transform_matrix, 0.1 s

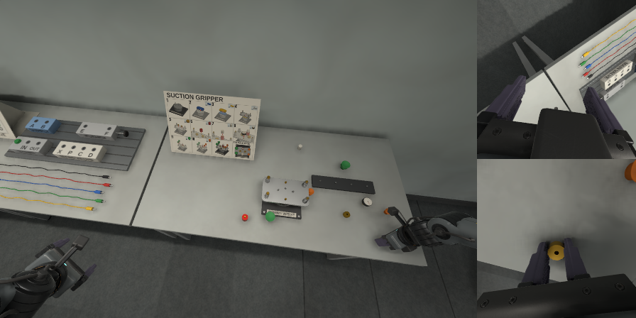R 185 -598 15, 0 0 -100, 17 -98 0, 26. L 348 423 243, 41 24 -88, 73 49 47, 94. Base. Camera 224 -15 849, 47 -11 -87, -22 -98 0
right matrix: 0.985 0.173 0.001 0.185 0.173 -0.985 0.001 -0.598 0.001 -0.001 -1.000 0.015; gripper: 0.026
left matrix: -0.542 0.735 0.408 0.348 0.840 0.488 0.237 0.423 -0.025 0.471 -0.882 0.243; gripper: 0.094
base: 0.000 0.000 0.000

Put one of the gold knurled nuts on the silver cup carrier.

right matrix: 0.985 0.173 0.001 0.185 0.173 -0.985 0.000 -0.598 0.001 0.000 -1.000 0.015; gripper: 0.000
